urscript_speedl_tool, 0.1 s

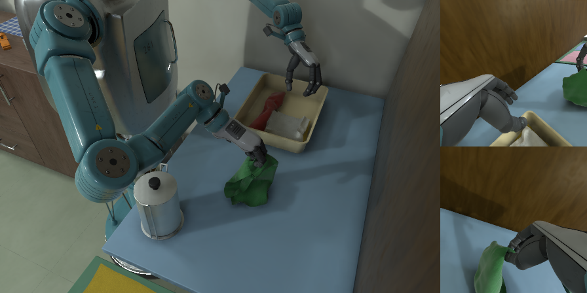R 89 626 602, 32 94 13, 71 -15 -68, 0, tips 17 42 123, 22 57 125, 5 58 125. L 231 579 840, -18 90 -39, -75 13 65, 42, tips 15 -19 124, 21 -75 125, 4 -75 125. Base. Camera 1582, 0 70 72, 100 0 0

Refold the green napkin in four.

speedl(in_tool([0.040, -0.044, 0.079, 0.04, -0.03, -0.03]), a=5) # right
rq_move(255) # right
set_thumb([0.000, 0.000, 0.000]) # right
set_index([0.000, 0.000, 0.000]) # right
set_middle([0.000, 0.000, 0.000]) # right
speedl(in_tool([0.000, 0.001, 0.004, 0.00, 0.00, 0.00]), a=5) # left
rq_move(144) # left
set_thumb([0.000, 0.000, 0.000]) # left
set_index([0.000, 0.000, 0.000]) # left
set_middle([0.000, 0.000, 0.000]) # left
set_base([0.000, 0.000, 0.00])
